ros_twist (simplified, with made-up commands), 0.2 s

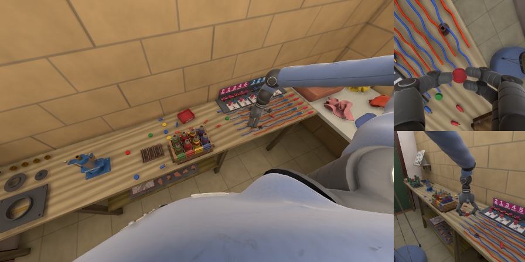R 592 -541 925, 1 0 -100, -88 48 -1, 21, tips 0 -24 158, 15 20 160, -15 19 160. Base. Head -15 57. Camera 122 -29 1724, 53 -13 -84, -26 -97 -1

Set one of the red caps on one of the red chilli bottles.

twist: {linear: {x: -0.027, y: 0.226, z: 0.081}, angular: {x: 0.00, y: 0.00, z: 0.00}}
gripper: {position: 0.006}
thumb: {thumb_x: 0.000, thumb_y: 0.000, thumb_z: 0.000}
index: {index_x: 0.000, index_y: -0.005, index_z: 0.000}
middle: {middle_x: 0.000, middle_y: 0.000, middle_z: 0.000}
cmd_vel: {linear: {x: 0.000, y: 0.000}, angular: {z: 0.00}}
head: {pan: 0.00, tilt: 0.00}
